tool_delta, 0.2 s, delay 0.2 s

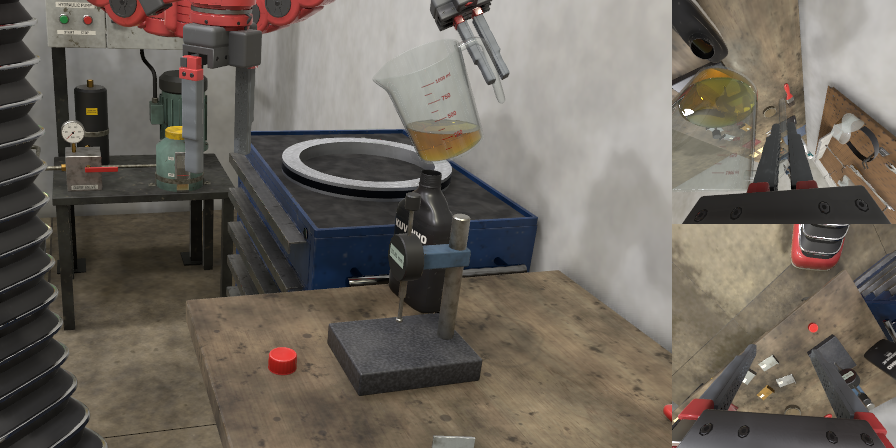R -111 239 809, 0 100 0, 45 0 89, 80. L 242 178 1099, 44 73 -53, 89 -42 17, 10. Camera 573, 3 36 93, 100 -7 0

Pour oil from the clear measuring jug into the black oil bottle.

R500500500 L564569505470506511491
